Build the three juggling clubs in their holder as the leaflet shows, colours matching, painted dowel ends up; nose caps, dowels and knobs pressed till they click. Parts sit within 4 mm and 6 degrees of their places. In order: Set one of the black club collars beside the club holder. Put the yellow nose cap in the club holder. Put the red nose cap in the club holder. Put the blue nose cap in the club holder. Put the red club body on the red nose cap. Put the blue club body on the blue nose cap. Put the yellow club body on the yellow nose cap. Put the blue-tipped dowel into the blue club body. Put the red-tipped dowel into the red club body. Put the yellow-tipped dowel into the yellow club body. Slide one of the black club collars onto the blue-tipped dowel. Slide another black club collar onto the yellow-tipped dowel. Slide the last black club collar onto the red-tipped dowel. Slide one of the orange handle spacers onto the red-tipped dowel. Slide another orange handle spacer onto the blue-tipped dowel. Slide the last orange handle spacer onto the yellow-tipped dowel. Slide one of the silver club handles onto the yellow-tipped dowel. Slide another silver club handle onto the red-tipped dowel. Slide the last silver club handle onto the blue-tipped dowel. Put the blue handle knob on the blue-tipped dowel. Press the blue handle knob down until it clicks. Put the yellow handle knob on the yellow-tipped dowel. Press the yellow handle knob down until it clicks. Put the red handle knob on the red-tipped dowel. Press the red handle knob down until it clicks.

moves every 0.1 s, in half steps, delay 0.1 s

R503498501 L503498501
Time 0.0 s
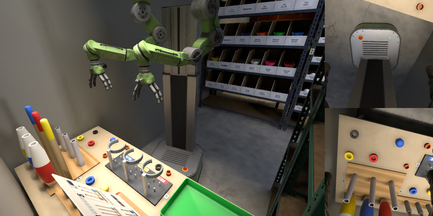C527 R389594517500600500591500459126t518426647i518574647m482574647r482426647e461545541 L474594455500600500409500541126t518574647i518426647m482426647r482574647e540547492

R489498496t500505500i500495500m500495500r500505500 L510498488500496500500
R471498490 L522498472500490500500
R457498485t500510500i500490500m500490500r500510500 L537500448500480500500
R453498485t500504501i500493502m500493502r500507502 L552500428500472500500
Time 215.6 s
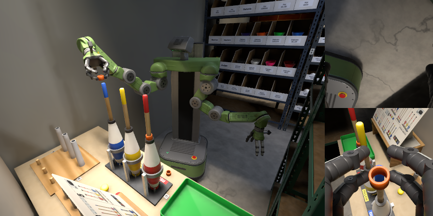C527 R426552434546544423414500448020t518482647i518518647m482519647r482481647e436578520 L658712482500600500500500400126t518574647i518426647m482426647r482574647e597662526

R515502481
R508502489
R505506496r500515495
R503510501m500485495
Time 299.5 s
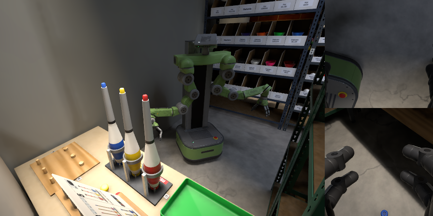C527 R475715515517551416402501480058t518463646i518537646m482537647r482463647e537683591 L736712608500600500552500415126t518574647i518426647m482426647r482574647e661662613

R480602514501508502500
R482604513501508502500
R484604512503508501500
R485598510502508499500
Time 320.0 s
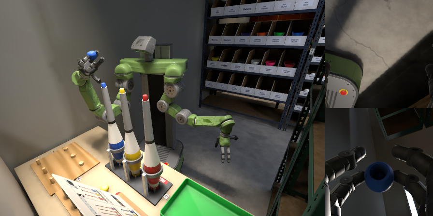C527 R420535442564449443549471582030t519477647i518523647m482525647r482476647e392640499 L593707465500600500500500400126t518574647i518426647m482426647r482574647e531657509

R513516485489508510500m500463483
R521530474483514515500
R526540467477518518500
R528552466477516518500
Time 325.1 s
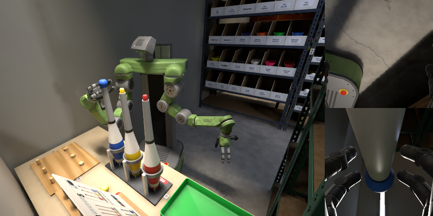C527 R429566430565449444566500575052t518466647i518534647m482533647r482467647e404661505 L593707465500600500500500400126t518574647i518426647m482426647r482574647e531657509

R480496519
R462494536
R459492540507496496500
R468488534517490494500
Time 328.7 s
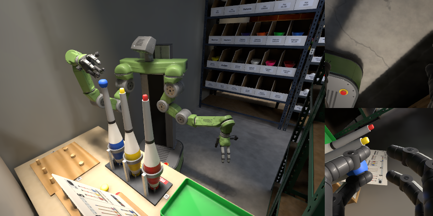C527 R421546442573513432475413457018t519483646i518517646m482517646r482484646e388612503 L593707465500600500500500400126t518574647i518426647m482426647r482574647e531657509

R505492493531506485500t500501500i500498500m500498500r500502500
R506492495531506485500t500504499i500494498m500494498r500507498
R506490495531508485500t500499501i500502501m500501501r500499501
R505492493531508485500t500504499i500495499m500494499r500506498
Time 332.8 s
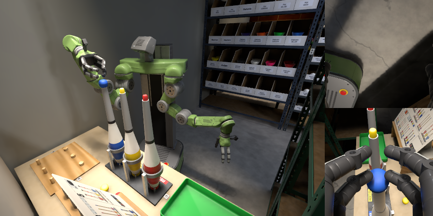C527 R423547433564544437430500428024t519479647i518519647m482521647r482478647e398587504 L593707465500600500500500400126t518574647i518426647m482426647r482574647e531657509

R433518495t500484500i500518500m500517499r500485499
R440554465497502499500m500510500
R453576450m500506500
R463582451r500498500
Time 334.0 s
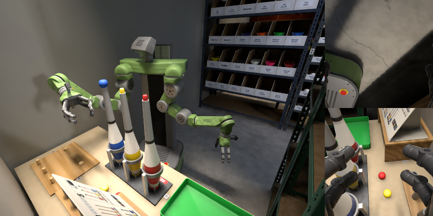C527 R405596407565543437430501429057t519464647i518537647m482537647r482463646e393619498 L593707465500600500500500400126t518574647i518426647m482426647r482574647e531657509

R505594464501502502500
R506592466501504502500
R507594470501504502500
R509596473500504500500
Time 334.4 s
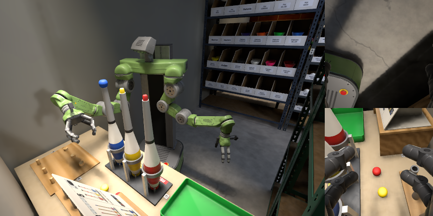C527 R407617399563545437429501430057t519464647i518537647m482537647r482463646e396630497 L593707465500600500500500400126t518574647i518426647m482426647r482574647e531657509

R509596478500506500500
R511598481500508500500
R513598485500510500500
R514598487500512500500
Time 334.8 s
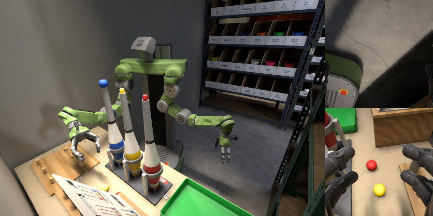C527 R409638394560545433425501434057t519464647i518537647m482537647r482463646e400643500 L593707465500600500500500400126t518574647i518426647m482426647r482574647e531657509

R514598488500514500500
R518598491500514500500
R518596491500516500500
R518590491500516500500
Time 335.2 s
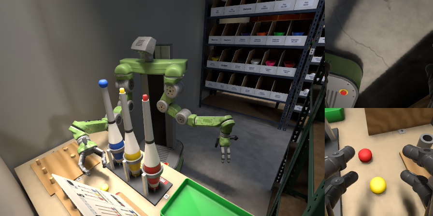C527 R413660391552545428419501442057t519464647i518537647m482537647r482463646e405655506 L593707465500600500500500400126t518574647i518426647m482426647r482574647e531657509

R516574492498514501500
R513558496498512501500
R506532499
R503510501
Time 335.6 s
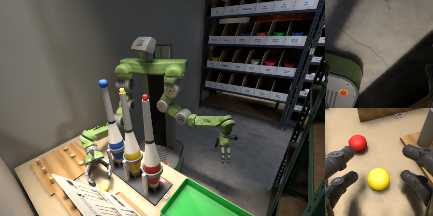C527 R415673390546545424414501449057t519464647i518537647m482537647r482463646e409661510 L593707465500600500500500400126t518574647i518426647m482426647r482574647e531657509

hold
R498498501
R498500501t500502500i500498500m500497500r500502500
R503518496t500504499i500495499m500495499r500505499
R509536491497500499500t500502500i500498500m500498500r500502500
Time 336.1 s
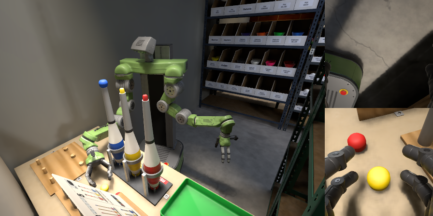C527 R416675389546545423414500449054t519465647i518535647m482535647r482465646e409661509 L593707465500600500500500400126t518574647i518426647m482426647r482574647e531657509

R509536491t500502500i500498500m500498500r500502500
R505526496t500505499i500493499m500493499r500507499
R501514497t500505500i500495500m500495500r500505500
Rt500505500i500491500m500491500r500509500
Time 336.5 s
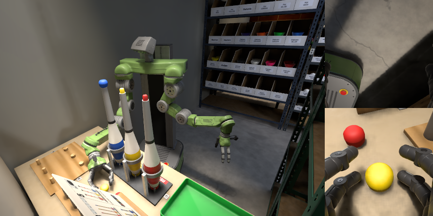C527 R417681387546544423414500449044t518470646i518530646m482530646r482470646e410663509 L593707465500600500500500400126t518574647i518426647m482426647r482574647e531657509

Rt500504501i500496501m500496501r500503501
Rt500504500i500496500m500496500r500504500
Rt500502500i500499500m500499500r500500501
Rt500503499i500495499m500494499r500505499
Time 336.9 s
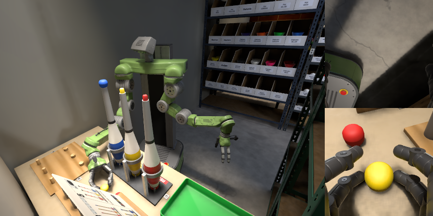C527 R417681387546544423414500449035t518474647i518525646m482527647r482473647e410663509 L593707465500600500500500400126t518574647i518426647m482426647r482574647e531657509

Rt500505498i500491497m500490497r500510497
Rr500510497
Rt500504499i500493498m500490497r500511497
R501494502t500504499i500494499m500487497r500513497
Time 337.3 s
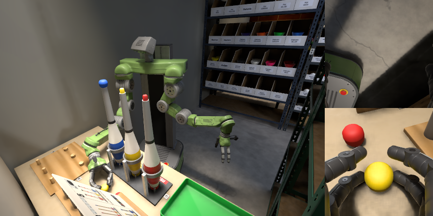C527 R417681387546544423414500449021t518479645i518517644m482525646r482474646e410663509 L593707465500600500500500400126t518574647i518426647m482426647r482574647e531657509

R499476503497500499500t500509497i500488496m500479493r500521493
R499452503497498499500t500510497i500487495m500477492r500523492
R496428500500488500500t500494503i500511504m500498501r500503501
R490408498500480500500
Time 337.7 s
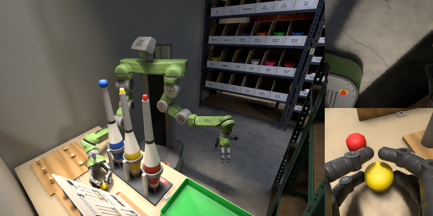C527 R417672387549543424416500446005t518487643i518507641m482525646r482475646e409660507 L593707465500600500500500400126t518574647i518426647m482426647r482574647e531657509

R488398497500476500500
R489396496500474500500r500505500
R491394500500476500500m500495499r500505499
R495396503500480500500r500506499
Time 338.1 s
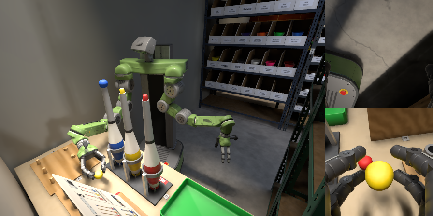C527 R415650387562543434427500432029t518477647i518523647m482526648r482474648e402646497 L593707465500600500500500400126t518574647i518426647m482426647r482574647e531657509

R498396505500484500500m500494498r500506498e480434463
R503396505500486500500m500493498e484438468
R508396507500490500500m500493498r500507498
R512398510m500492498r500507498
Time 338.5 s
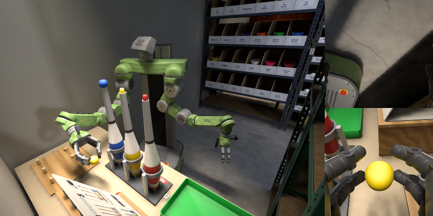C527 R416628388568543441434500425030t519477647i518523647m482526647r482475647e399632491 L593707465500600500500500400126t518574647i518426647m482426647r482574647e531656509

R515396513r500508498
R515398513m500491498
R517398512
R519398511m500491497r500509497
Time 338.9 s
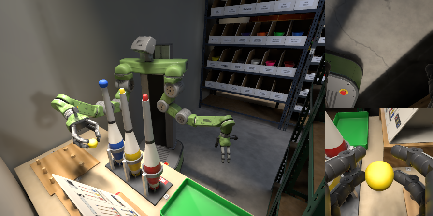C527 R419605390568544441435500424030t518477647i518523647m482525647r482475647e399619488 L593707465500600500500500400126t518574647i518426647m482426647r482574647e531656509

R520398508m500490497
R520398508
R522398509m500490497r500510497
R524400513500502500500m500489497
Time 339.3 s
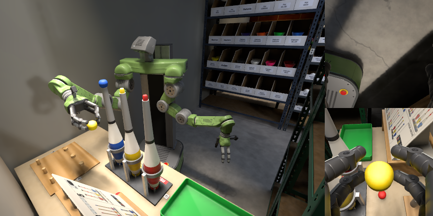C527 R424583391568544441435500424030t519477647i518523647m482525647r482475647e400603486 L593707465500600500500500400126t518574647i518426647m482426647r482574647e531656509

R527402518500504500500r500511497
R529402523498506501500e515446499
R535410536498510501500m500488497
R542418549499514498500r500512497
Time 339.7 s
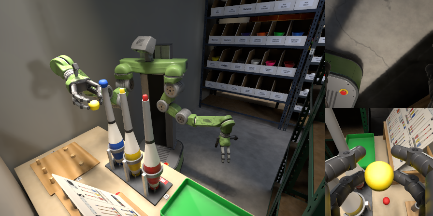C527 R431563396565544438431500427030t518477647i518523647m482525647r482475647e404591486 L593707465500600500500500400126t518574647i518426647m482426647r482574647e531656509

R547434564499520498500
R549448576500524500500m500487496
R549466581500524500500r500513497
R544480576500522500500
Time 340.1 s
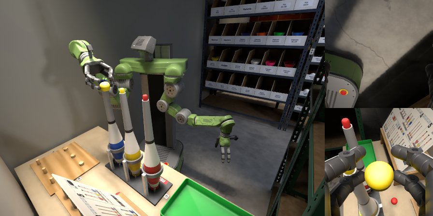C527 R441551411554543428420500440030t518477647i518523647m482525647r482475647e413591494 L593707465500600500500500400126t518574647i518426647m482426647r482574647e531656509

R536490565500518500500m500486496r500514497
R526494549502514499500e529510515
R513498527503508501500e517504503
Rr500515496
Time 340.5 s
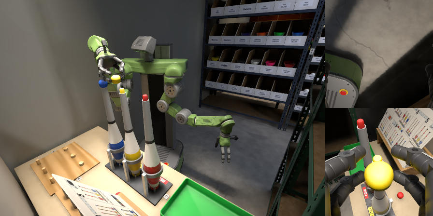C527 R447550421546543422414500450030t519477647i518523647m482525647r482475647e420595498 L593707465500600500500500400126t518574647i518426647m482426647r482574647e531657509

R499498503m500485496
hold
R501498502r500516495
R509500487m500484496
R519500471
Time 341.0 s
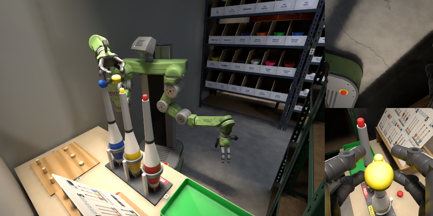C527 R447550420546543422414500449030t518477647i518523647m482525647r482475647e420594497 L593707465500600500500500400126t518574647i518426647m482426647r482574647e531657509

R523500464r500516495
R522500467m500483495r500517495
R516502474
R513502480
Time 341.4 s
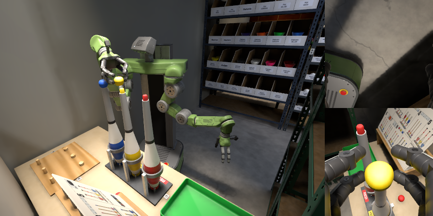C527 R452550412546544423414500449030t519477647i518523647m482525647r482475647e423592493 L593707465500600500500500400126t518574647i518426647m482426647r482574647e531657509

R507502488
R504504494m500482495r500518494
R501510497
R500514500m500482494
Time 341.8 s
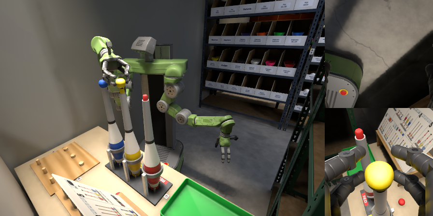C527 R454552409546544422414500449030t519477647i518523647m482525647r482475647e424593492 L593707465500600500500500400126t518574647i518426647m482426647r482574647e531657509

R499514503m500481494r500518494
R497514504
R497514504r500519494
R499514503t500497500i500503500m500483494r500516494
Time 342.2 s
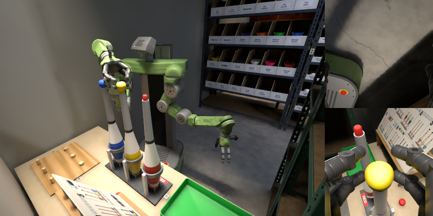C527 R454555409546543422414500449030t519477647i518523647m482525647r482476647e424597493 L593707465500600500500500400126t518574647i518426647m482426647r482574647e531657509

R499508503t500492500i500508500m500489495r500511495
Rm500490495r500509495
Rm500491496r500508496
Rm500492497r500507497
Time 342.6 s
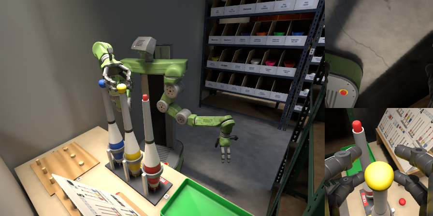C527 R454557409546543422414500449043t518470647i518529647m482525646r482475645e424598493 L593707465500600500500500400126t518574647i518426647m482426647r482574647e531657509

Rm500493498r500507498
Rt500498500i500502500m500496498r500504499
Rm500498499r500503499
Rm500499499r500501500
Rm500500499r500501500
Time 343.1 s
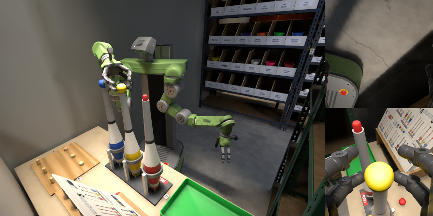C527 R454557409546544422414500449048t518468647i518532647m482526645r482474645e424598493 L593707465500600500500500400126t518574647i518426647m482426647r482574647e531657509

Rm500501500r500499501
Rm500502501r500498501
Rm500502501r500497501
Rm500504501r500496501
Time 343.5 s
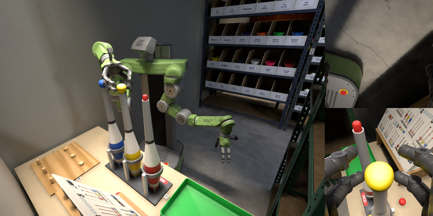C527 R454557409546544422414500449049t518468647i518532647m482528645r482473646e424598493 L593707465500600500500500400126t518574647i518426647m482426647r482574647e531657509

Rm500504501r500496501
hold
R499496503r500498500
R499484503
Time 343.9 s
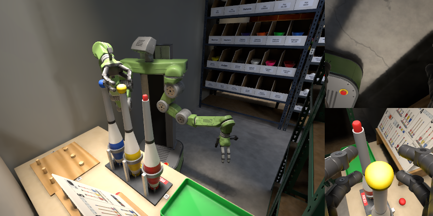C527 R454557409546544422414500449049t519468647i518532647m482532646r482469647e424598493 L593707465500600500500500400126t518574647i518426647m482426647r482574647e531657509

R499470503t500503500i500497500m500497500r500504500
R498466505t500504499i500494499m500495499r500506499
R498472505t500515496i500478494m500479494r500522494
R497484504t500501500i500498500m500499500r500502500
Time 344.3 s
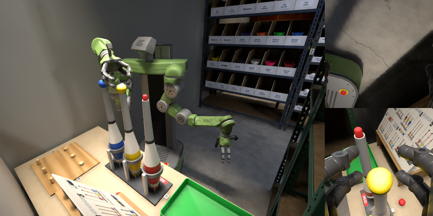C527 R454551409546544422414500449041t518471646i518528646m482528646r482473646e424592493 L593707465500600500500500400126t518574647i518426647m482426647r482574647e531657509

R499494503t500511498i500486496m500486497r500514496
Rt500495502i500509503m500508503r500491503
R499498503t500499501i500501502m500502502r500499502
Rt500501501i500500502m500500502r500500502
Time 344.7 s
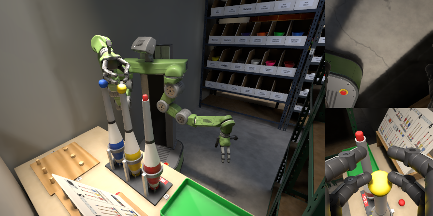C527 R454550409546544422414500449027t518477646i518520645m482521645r482480645e424591492 L593707465500600500500500400126t518574647i518426647m482426647r482574647e531657509

Rt500504501i500496501m500497501r500504501
Rt500504500i500495500m500495500r500505500
Rt500504500i500495500m500495500r500505500
Rt500505500i500495500m500495500r500505500
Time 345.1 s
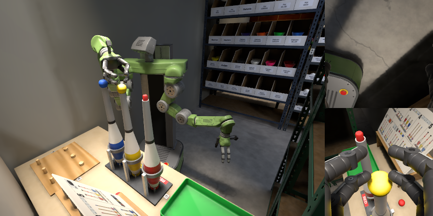C527 R454550409546544422414500449021t519480646i518517647m482518647r482483647e424591492 L593707465500600500500500400126t518574647i518426647m482426647r482574647e531657509

Ri500495500m500495500r500505500
Rt500504500i500495500m500495500r500505500
Rt500505500i500496500m500495500
Rt500505500i500497500
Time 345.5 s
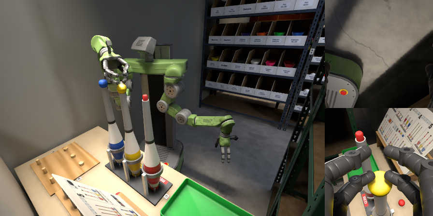C527 R454550409546544422414500449011t519485646i518512647m482513647r482488647e424591492 L593707465500600500500500400126t518574647i518426647m482426647r482574647e531657509

Rt500502500i500496499m500497499r500504499
Rt500508496i500486494m500487494r500513494
Rt500502499i500497499m500497499r500503499
Rt500500501i500503501m500502501r500497501
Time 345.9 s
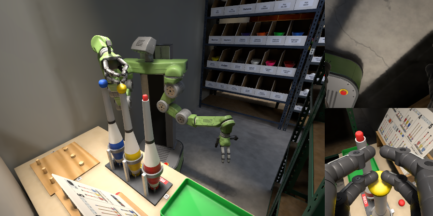C527 R454550409546544422414500449000t519491645i518505644m482507645r482494645e424591492 L593707465500600500500500400126t518574647i518426647m482426647r482574647e531657509

Rm500503502r500496502
hold
hold
hold
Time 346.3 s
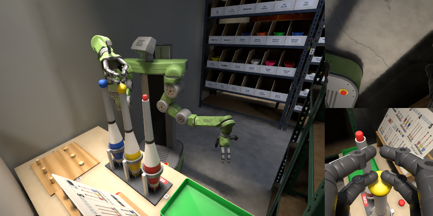C527 R454550409546544422414500449003t519490647i518509646m482510647r482491647e424591492 L593707465500600500500500400126t518574647i518426647m482426647r482574647e531657509

R499504503
R499510503
R499512503
R498514501
R498520496
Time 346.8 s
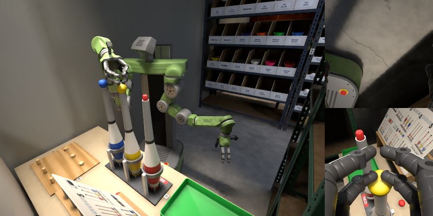C527 R454551410546543422414500449003t519490647i518509646m482510647r482491647e424593493 L593707465500600500500500400126t518574647i518426647m482426647r482574647e531657509

R496522493
R497524490r500499500
R497524490
R497526488
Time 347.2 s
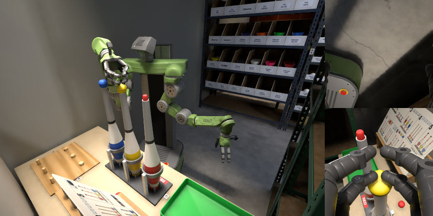C527 R454551410546542422414499449003t519490647i518509646m482510646r482490646e424594493 L593707465500600500500500400126t518574647i518426647m482426647r482574647e531657509

hold
hold
R490498503t500497500i500504501m500504501r500496501
R478472513t500491500i500509501m500511501r500489501
R458458518502492499500t500486500i500514500m500518500r500484500
